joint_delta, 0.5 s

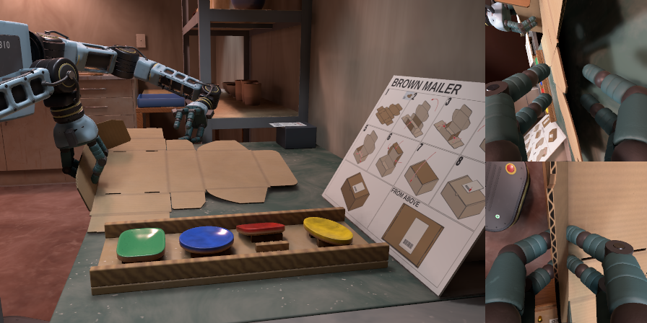R joints 61 36 -72 126 68 -87 59, 364 -19 57, 10 28 -95, 90 39 21, 0, tips 18 -7 130, 19 5 130, -19 5 130, -19 -7 130. L joints 77 77 -99 73 -20 88 66, 429 349 89, -3 -92 -39, 3 39 -92, 32, tips 19 24 131, 19 -24 131, -19 -24 131, -19 24 131. Torso joints 583. Base. Camera 909 -804 306, -25 94 -24, 97 26 0

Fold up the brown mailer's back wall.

R496508508500511509493500t500527483i500459464m500459464r500539465 L469459491464545492526501t500499500i500500500m500500500r500500501 B500500500
